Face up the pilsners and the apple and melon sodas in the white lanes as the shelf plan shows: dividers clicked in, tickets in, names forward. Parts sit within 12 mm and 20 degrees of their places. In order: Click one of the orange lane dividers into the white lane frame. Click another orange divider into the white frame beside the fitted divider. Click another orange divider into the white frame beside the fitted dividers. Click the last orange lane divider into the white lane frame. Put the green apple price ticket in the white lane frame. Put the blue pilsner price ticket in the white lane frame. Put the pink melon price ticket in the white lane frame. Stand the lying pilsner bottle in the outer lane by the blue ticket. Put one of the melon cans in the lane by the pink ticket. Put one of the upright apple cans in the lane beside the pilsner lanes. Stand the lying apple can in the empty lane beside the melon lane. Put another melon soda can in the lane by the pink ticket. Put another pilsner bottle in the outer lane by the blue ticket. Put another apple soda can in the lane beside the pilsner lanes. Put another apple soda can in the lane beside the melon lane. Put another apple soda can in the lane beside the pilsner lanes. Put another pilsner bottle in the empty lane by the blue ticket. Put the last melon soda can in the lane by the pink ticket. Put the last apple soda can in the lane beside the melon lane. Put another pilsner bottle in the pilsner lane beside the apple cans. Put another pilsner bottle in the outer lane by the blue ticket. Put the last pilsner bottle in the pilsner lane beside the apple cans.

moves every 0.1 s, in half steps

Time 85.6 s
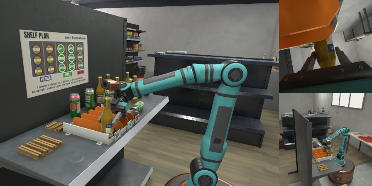C515 R463592450467542415593500464062

hold
R502492500
R502464500
R502428500
R502392498
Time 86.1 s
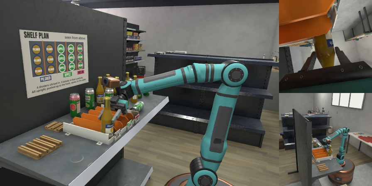C515 R463587450467541415593500464062

R502368498
R502356498
R496358507502500498500
R473382531513500495500
R445414560527500489503
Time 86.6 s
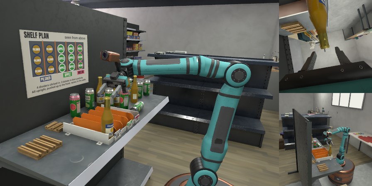C515 R462557452468544416593500464062

R417460587540500484500
R406498601549500481504
R404526609551500480500
R406540611553500480503
R406546611553500480500
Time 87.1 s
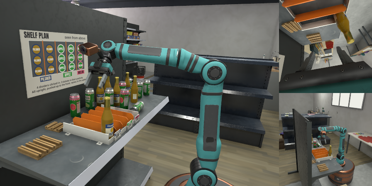C515 R441556474476575438593500464071

R404548611553500480504
R404546611553500480500
R406544611553500480503
R406540611553500480500
R408536610551500480500
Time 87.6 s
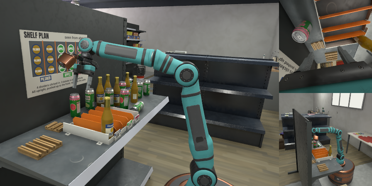C515 R418566500490596474593500464078

R416530599546500483500
R434522583540500486500
R463510550524500491500
R485502522
hold
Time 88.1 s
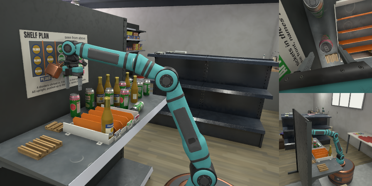C515 R405571516500600499593499463078

R502498500502498500500
R502500500
hold
R504506499
R506532499500504502500
